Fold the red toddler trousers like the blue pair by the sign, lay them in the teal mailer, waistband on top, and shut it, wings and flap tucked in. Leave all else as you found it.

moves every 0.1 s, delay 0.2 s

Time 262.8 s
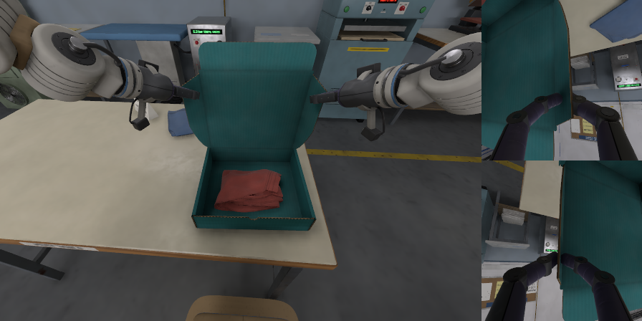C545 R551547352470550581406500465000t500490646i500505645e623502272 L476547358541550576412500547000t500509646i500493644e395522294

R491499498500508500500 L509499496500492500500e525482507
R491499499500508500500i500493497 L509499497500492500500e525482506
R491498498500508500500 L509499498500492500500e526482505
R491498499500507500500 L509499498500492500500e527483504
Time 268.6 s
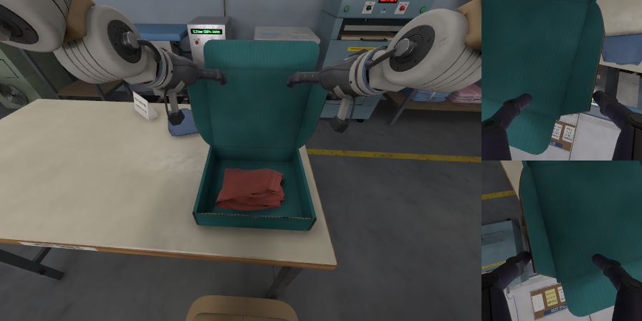C545 R547543353482553583405468500083t500450646i500550647e608491275 L483543358529552580406532512083t500551646i500451647e412497291

R507494500497498515500 L496494500495502486500
R506494501497498515500 L496494500495502485500
R506494501498497516500 L496494501495503485500
R507494501498497516500 L496494501496503484500
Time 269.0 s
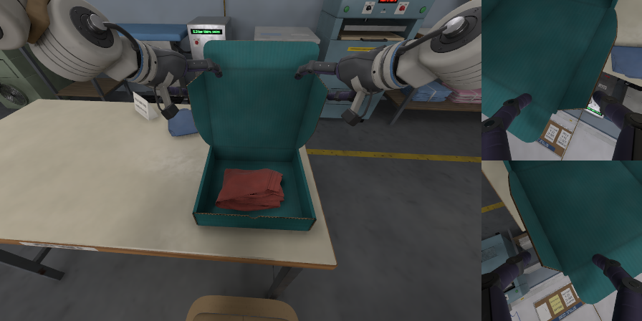C545 R549541354469551580414449498083t500450646i500550647e620498272 L482541358541550576415551512083t500551646i500451647e402504291

R507494501497497516500e520520491 L496494501495502484500
R507494501497497516500e517518491 L495494501495502484500
R507495502497497517500 L495495501495503484500
R507495502497497517500 L495495502495503483500
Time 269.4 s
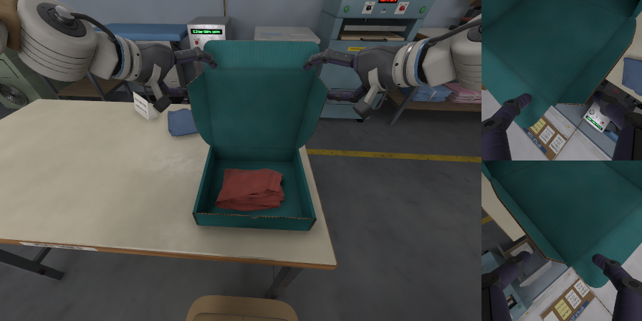C545 R552539355455545577428431498083t500450646i500550647e629507269 L481539359554545571429569510083t500551646i500451647e393512288

R506495502495496516500 L495495502493503485500
R507495503493495515500 L494495503491504487500
R507495504491495513500 L494495504490505488500
R507495505491495512500 L494495505489506488500
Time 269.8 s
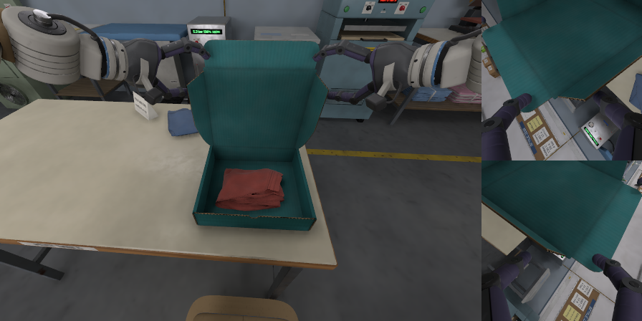C545 R554537356442537572446416500083t500450646i500550647e635514266 L479537360566538566446584505083t500551646i500451647e387520286

R507495506490494513500 L493495505489506488500
R506496506490494513500 L493495506489506489500
R506496505491494512500 L494497506489506489500
R505496505491495512500 L495496506489506489500e504503505
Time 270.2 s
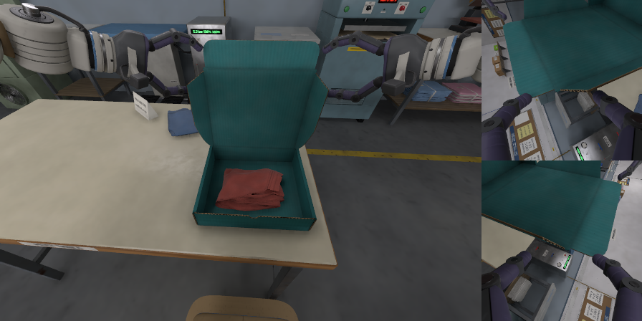C545 R557535358430535562463408509083t500450646i500550647e636518266 L477535362577534554462592495083t500551646i500451647e385524285

R504497504491495512500 L496497505490505489500e504504505
R503498503491495510500 L497497504490505491500e507505508
R500498502491496503500 L500498504491504498500
R498497501492497496500 L502498503492503505500
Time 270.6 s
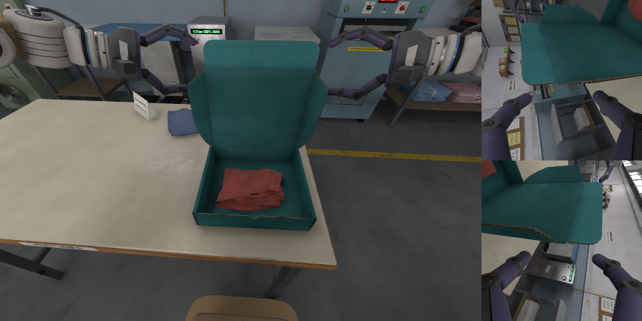C545 R559534360419529552478404520083t500450646i500550647e635521269 L475534365586529542476595482083t500551646i500451647e385526286

R496497500492498491500 L504498502493502510500
R495498500492499489500 L506498500494501512500
R493498501493499489500 L507498500495501512500
R491499501493498489500 L508498500495501512500
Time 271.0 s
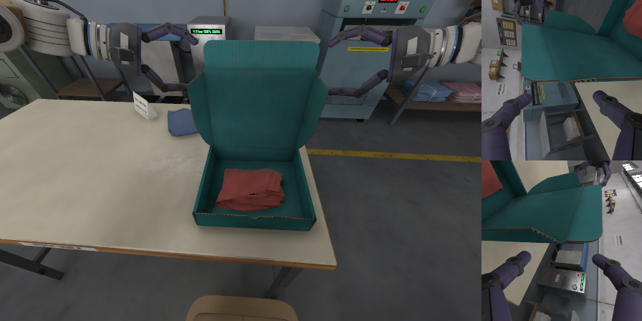C545 R559534361418537544475408531083t500450646i500550647e631517273 L476534366586537534472592472083t500551646i500451647e391521290

R490499502494499489500 L509499500495501512500
R490499501494499489500 L509499499495501511500
R491499501494499490500 L509499499495501510500
R491499500495499491500 L509499499496501509500
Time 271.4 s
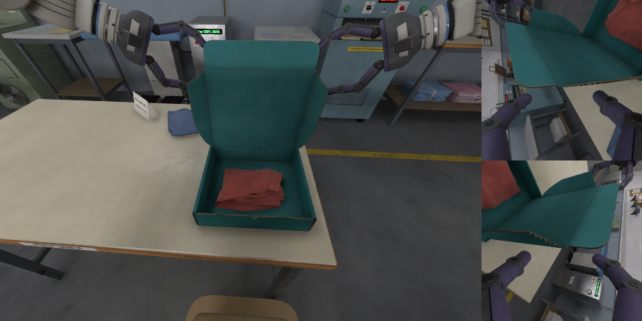C545 R556535362424553537461417539083t500450646i500550647e621508278 L479535367579553529457583466083t500551646i500451647e401511294

R491500500496499492500 L509500499497501509500
R492500500496500493500 L508500498497500507500
R495499500 L505499498498500504500
hold
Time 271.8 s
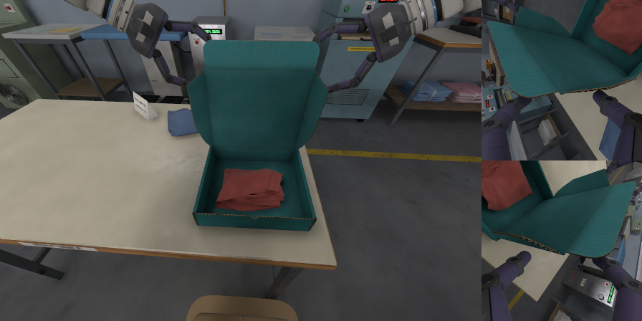C545 R552535363431565531450426544083t500450646i500550647e610501281 L482535367572565524445574462083t500551646i500451647e414503296

R499499498
hold
L500499498
hold
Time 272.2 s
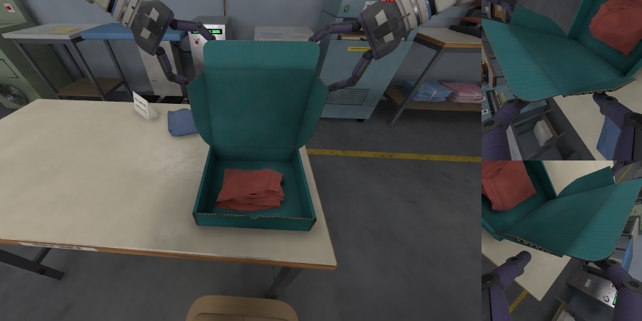C545 R551535363433568530447428546083t500450646i500550647e607499282 L483535367570568523443572460083t500551646i500451647e418501296

hold
L500500497
hold
hold
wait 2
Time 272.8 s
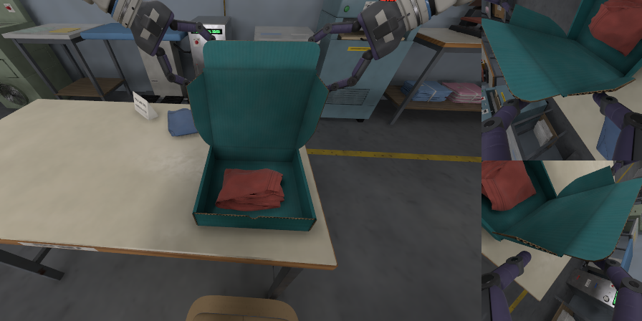C545 R551535363433568530447428546083t500450646i500550647e607499282 L484536367570568523443572460083t500551646i500451647e417502296

hold
Re498498502 Le502498501
Re499496502 Le500497502
R500500498e500495503 Le499497503
Re501496503 L500501498e499497503
Re501495503 Le499496503
Re501495504 Le499495503
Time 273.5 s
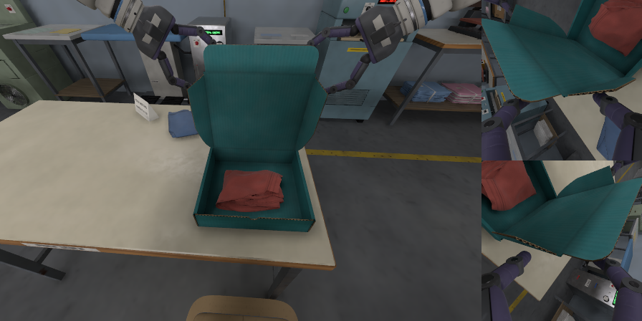C545 R551538363434568530447428546083t500450646i500550647e608500283 L484538367570568523443572460083t500551646i500451647e416503296

Re501494504 Le498494503
Re501493504 Le498494504
Re501492504 Le498493504
Re501491504 Le498492504
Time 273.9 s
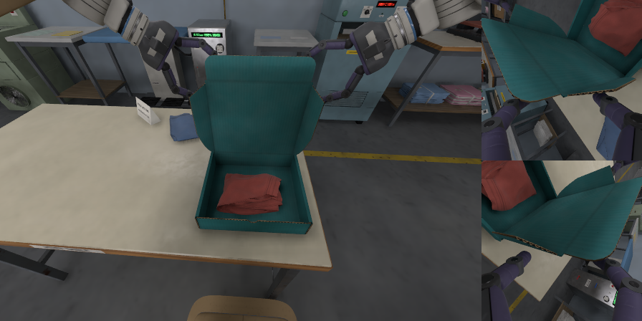C545 R551543364433568530447428546083t500450646i500550647e610502283 L484543368570568523443572460083t500551646i500451647e414505297

Re501491504 Le498492504
Re501491505 Le499492504
Re501491505 Le499491504
Re501490505 Le499491503
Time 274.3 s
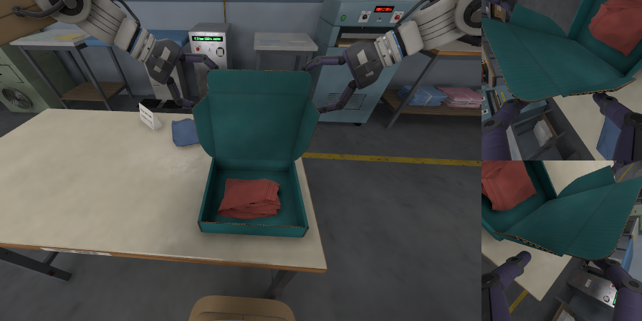C545 R551552365433568530447428546083t500450646i500550647e612507285 L484552369570568523443572460083t500551646i500451647e412511299

Re500490504 Le499491503
Re499491505 L499499498e500492503
Re499491505 Le501492503
Re499491505 Le501491503
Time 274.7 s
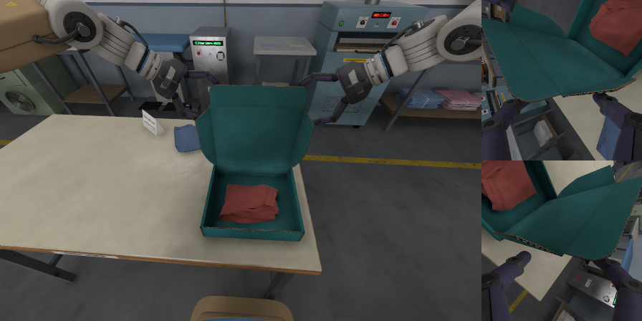C545 R551560366433568530447428546083t500450646i500550647e613511286 L484560369570568523443572460083t500551646i500451647e410515301

Re498491505 Le502491503
Re498491505 Le502491503
Re498491505 Le502491503
Re497491505 Le503490503
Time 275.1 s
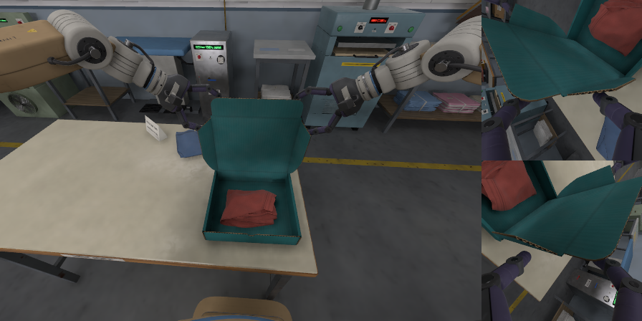C545 R551571366433568530447428546083t500450646i500550647e614517288 L484571370570568523443572460083t500551646i500451647e409521302

Re497491505 Le503491503
R500498498e496491505 Le503491503
Re496491505 Le504491503
Re496493504 L500498498e504493503
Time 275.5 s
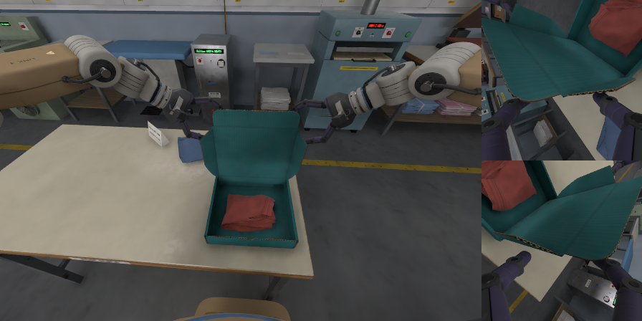C545 R551580367433568530447428546083t500450646i500550647e615521289 L484580370570568522443572460083t500551646i500451647e408526303

Re496495504 Le504495502
Re496497504 Le504496502
hold
Re496498503 Le504497502
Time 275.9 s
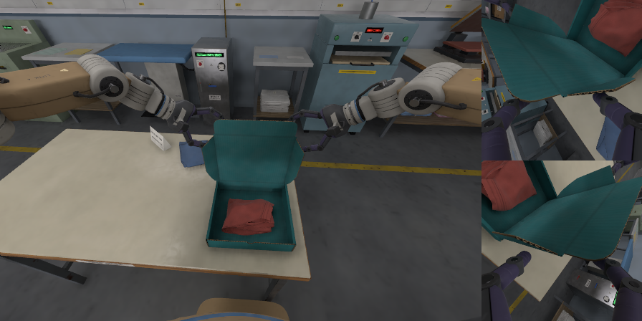C545 R551587367433568530447428546083t500450646i500550647e615525290 L484587371570568522443572460083t500551646i500451647e408530304

R500498498e496499503 Le504498502
hold
hold
hold
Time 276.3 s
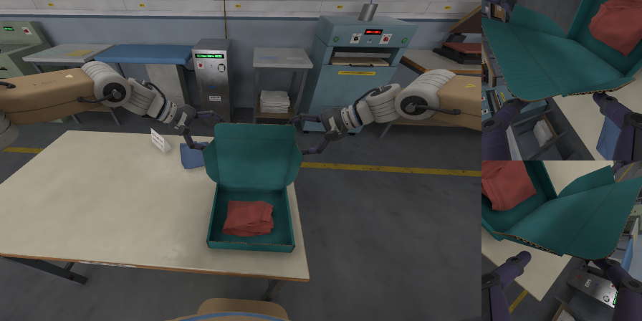C545 R551590367433568530447428546083t500450646i500550647e615527291 L484590371570568523443572460083t500551646i500451647e408532304

hold
R499497497 L499497498501500501500
R499497496500500501500 L499497497
R499497496499501502500 L500497496
R498498496498502503500 L500498496500500499500
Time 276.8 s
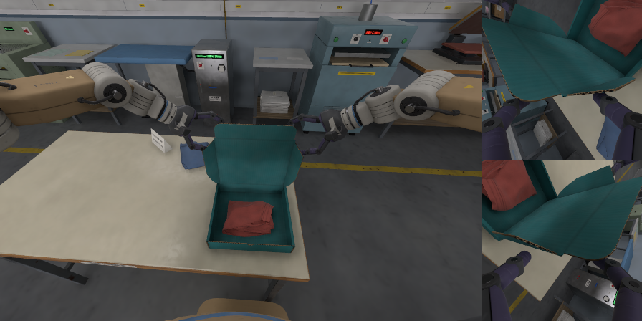C545 R551590367433568530447428546083t500450646i500550647e615527290 L484590371569568523442572461083t500551646i500451647e408532304

R497498495498502505500 L501498495499499497500
R497499494498502507500 L501498495499499496500
R497499494498502508500 L502498495499499495500
R497498495499501507500 L502498495499499495500
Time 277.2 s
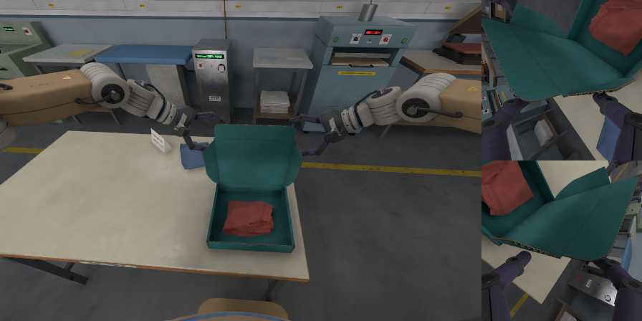C545 R550590366431566530452427548083t500450646i500550647e617528290 L484590370570567523444572460083t500551646i500451647e407532303

R496498496500500507500 L502498495499499494500
R496498496501500507500 L502498495500500494500
R496498497502500507500t500501500 L502499495500500494500t500498501
R497498497503500506500 L503498495501500494500
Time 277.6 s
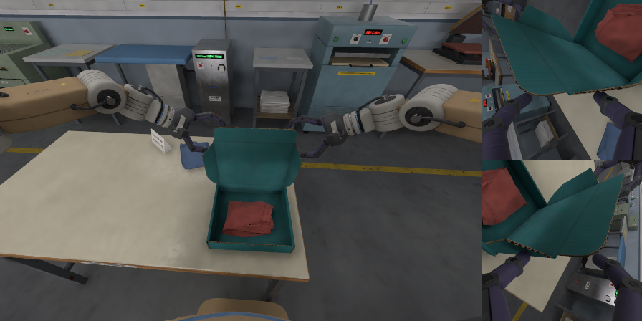C545 R549590364425559530460424551084t500449646i500550647e619532288 L485590369574563523449576458084t500551646i500451647e404535302

R497498497503499506500 L504499495501500494500
R497499497503499506500t500503501 L504499496501501494500t500497500
R496499498503499506500t500504501 L504499497501501494500t500496500
R496499498503500505500 L504499497501501494500
